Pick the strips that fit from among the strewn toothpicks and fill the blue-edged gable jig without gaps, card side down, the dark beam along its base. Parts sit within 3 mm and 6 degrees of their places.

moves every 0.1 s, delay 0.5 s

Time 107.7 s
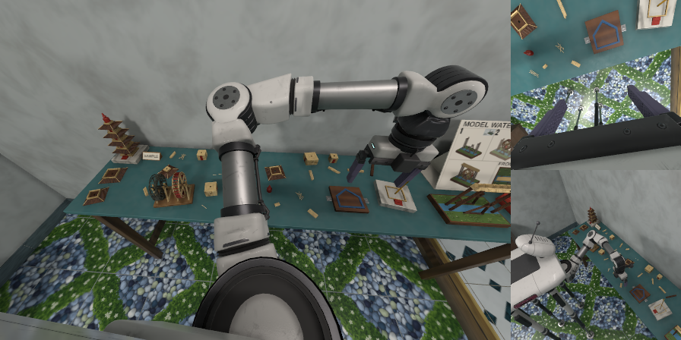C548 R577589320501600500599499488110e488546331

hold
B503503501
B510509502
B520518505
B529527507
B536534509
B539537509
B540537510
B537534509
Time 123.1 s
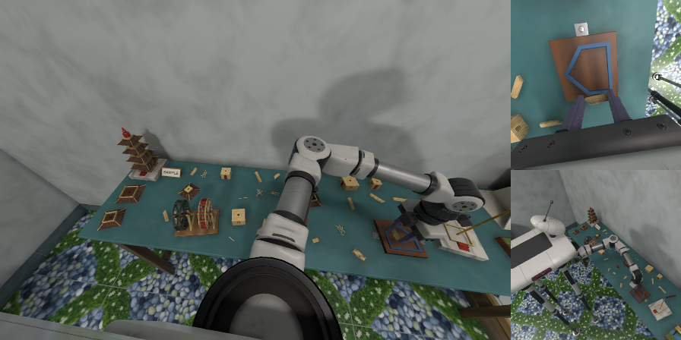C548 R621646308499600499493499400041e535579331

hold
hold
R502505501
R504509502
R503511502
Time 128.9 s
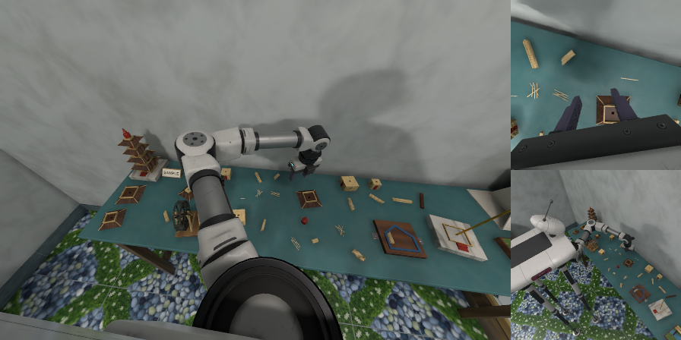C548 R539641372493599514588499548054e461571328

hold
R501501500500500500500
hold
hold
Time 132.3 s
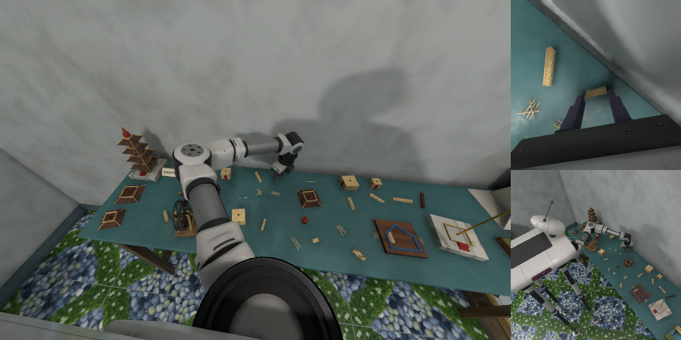C548 R526657382488598513570499572053e459580327

R500476500
R498473499500499500500
R496480497
R497489498
R499496499
hold
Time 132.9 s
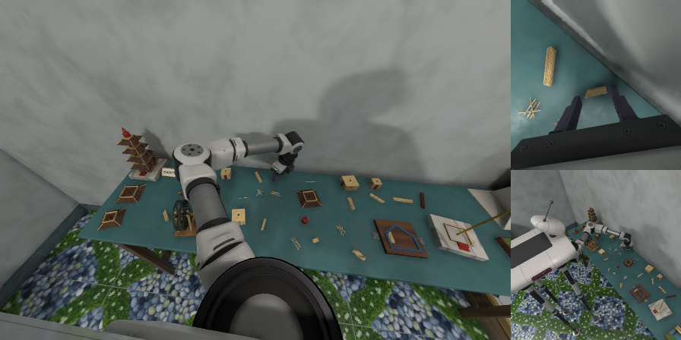C548 R526654382488598513570499572054e458577327

R500500500
hold
hold
hold
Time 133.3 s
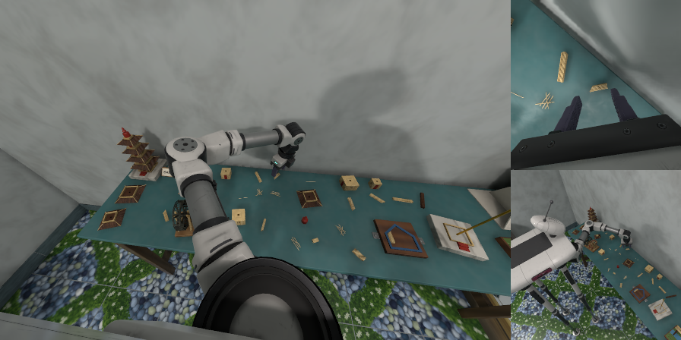C548 R525647381488598513569499572054e457574326

R500506502
R501512504
R501518505
R501520503
R500517501
R500513500
R500507500
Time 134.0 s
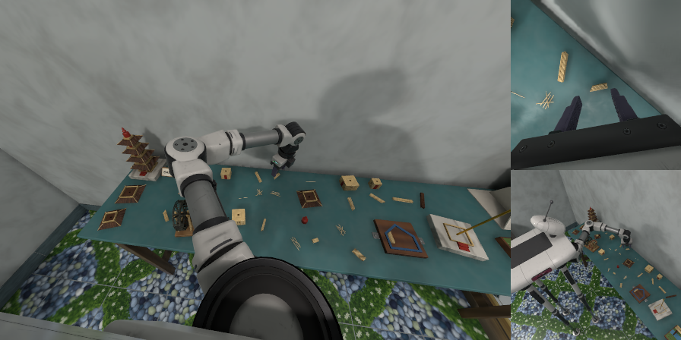C548 R525648382488598513569499572054e457575326

hold
hold
hold
R500502501
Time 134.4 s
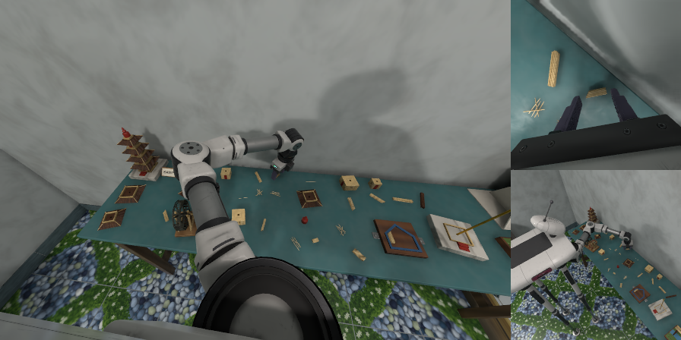C548 R525656383488598513569499572054e459579327

R500503501500501500500
R500504500
R500504500
R500500500
hold
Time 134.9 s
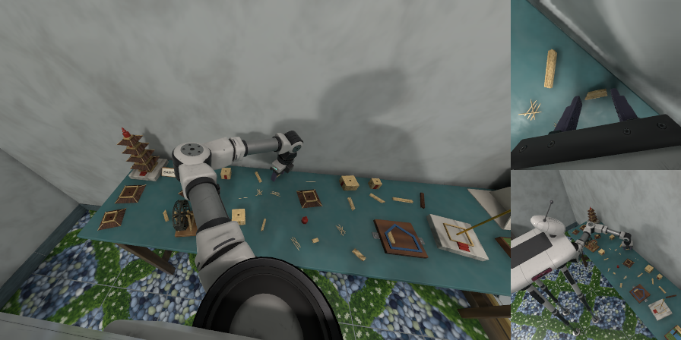C548 R525657383488598513569499572054e459579327

hold
hold
hold
hold
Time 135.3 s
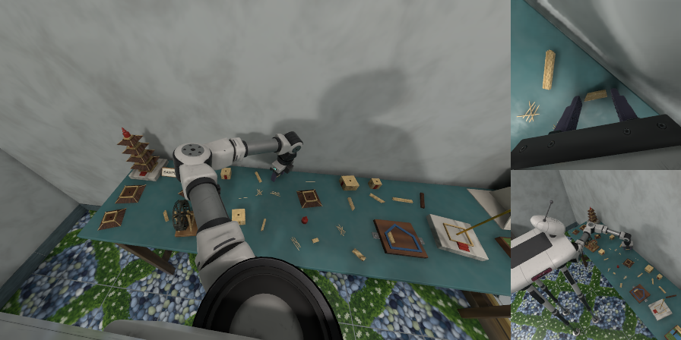C548 R525658383488598513570499572054e459580327

R500499500
R500498500
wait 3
R500500500500500500486
hold
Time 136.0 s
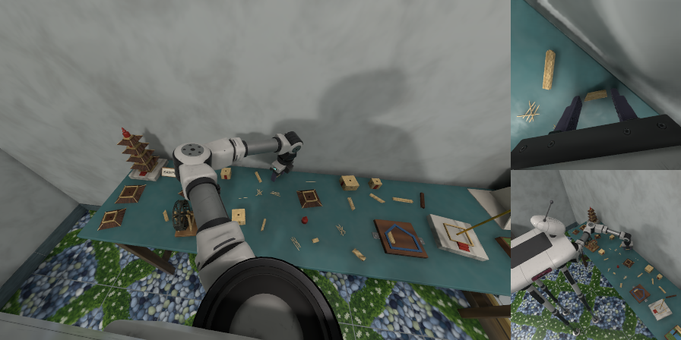C548 R525657383488598513570499572054e459579327

hold
hold
hold
R500500500500500500497
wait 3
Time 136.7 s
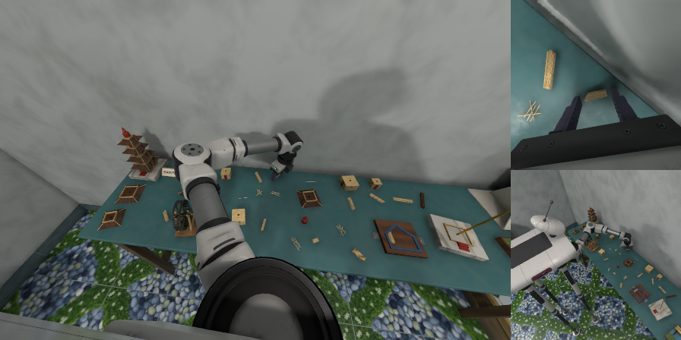C548 R525657383488598513570499572041e459579327

hold
R501488499
R503475497500502500500
R513463491500508500500
R526461482500516500500
R541471473500525500500
R550486466500532500500
R556496462499535500500
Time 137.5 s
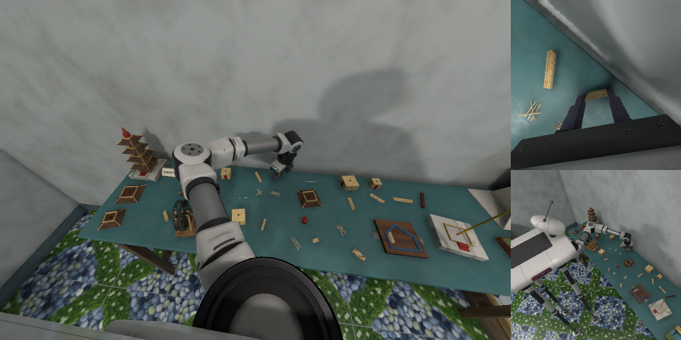C548 R526654383488598513570499571041e458576327

R556499462499535500500
R556500462500535500500e530505512
R556500462500535500500
R557500462499535500500
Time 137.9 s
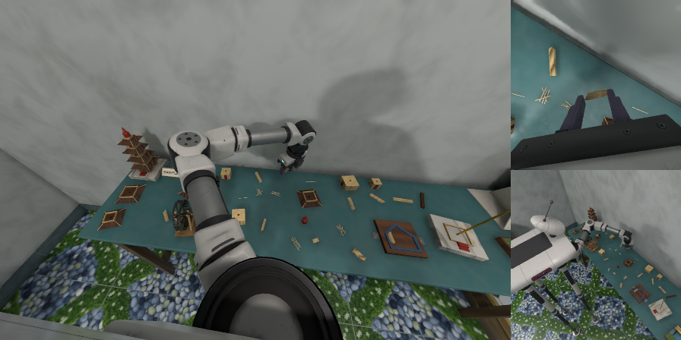C548 R539640374492598516587499549041e463570329

R556500462499535500500
R556500461500535499500
R556500461500534499500
R556500462499534500500
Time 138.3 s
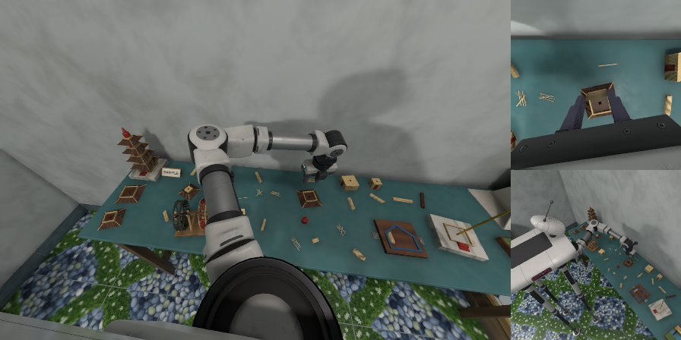C548 R562640358501598518600500499041e476570334

R556501462499535500500
R556501462500535499500
R556500462500535499500
R556500462500535500500
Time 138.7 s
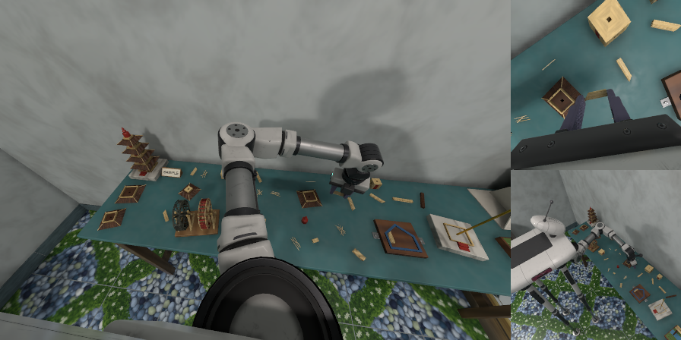C548 R587640341510598515586499450041e494571337

R555503462500535500500e552512488
R549511466500533499500
R541519472499530499500
R525524483500521500500
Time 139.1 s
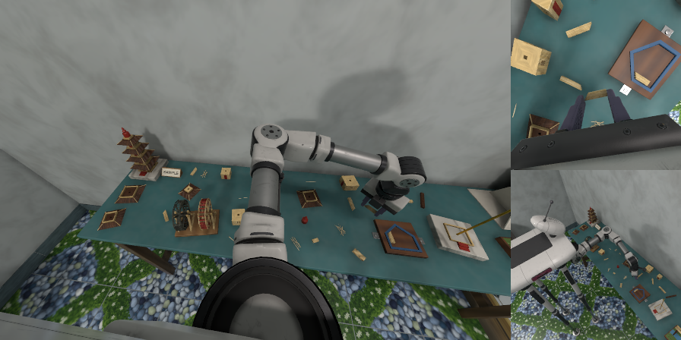C548 R611640325516598508550499414041e516573336

R511522493500511500500
R503513499500505499500
R500505500
hold
